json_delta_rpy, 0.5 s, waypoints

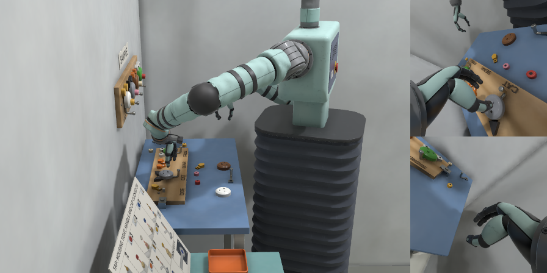R 361 -197 935, 0 0 -100, 100 0 0, 31, tips 12 17 104, 20 61 105, 5 61 105. L 418 252 916, 1 0 -100, -14 99 0, 41, tips 13 -12 104, 20 -66 105, 6 -65 105. Base. Camera -243 1709 1639, 32 -87 -37, -94 -34 -1

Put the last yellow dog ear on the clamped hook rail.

{"right": {"position": {"x": 1.1, "y": -0.5, "z": -0.3}, "rotation": {"roll": -0.2, "pitch": -0.1, "yaw": 0.1}, "thumb": {"thumb_x": -0.1, "thumb_y": -0.5, "thumb_z": 0.3}, "index": {"index_x": 0.0, "index_y": 0.2, "index_z": 0.0}, "middle": {"middle_x": 0.0, "middle_y": 0.3, "middle_z": 0.0}}, "left": {"position": {"x": -33.0, "y": -69.9, "z": 5.6}, "rotation": {"roll": 0.2, "pitch": 0.7, "yaw": -51.3}, "grip": 0.41, "thumb": {"thumb_x": -0.2, "thumb_y": -3.7, "thumb_z": -0.4}, "index": {"index_x": 0.0, "index_y": 2.1, "index_z": 0.0}, "middle": {"middle_x": 0.0, "middle_y": 1.4, "middle_z": -0.5}}, "base": {"forward": 1.2, "left": -0.7, "turn_left": 0.0}}
